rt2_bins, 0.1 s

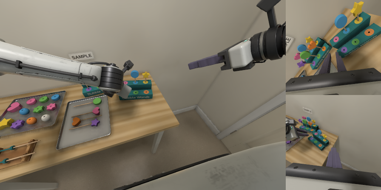R 428 -293 239, 71 28 -65, 37 -93 0, 0. L 538 25 84, 66 6 -75, -46 -76 -46, 20. Base. Camera 146 -20 445, 65 -17 -74, -25 -97 0

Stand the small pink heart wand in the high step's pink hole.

0 128 128 128 128 128 128 254 124 143 126 146 147 117 215 128 128 128
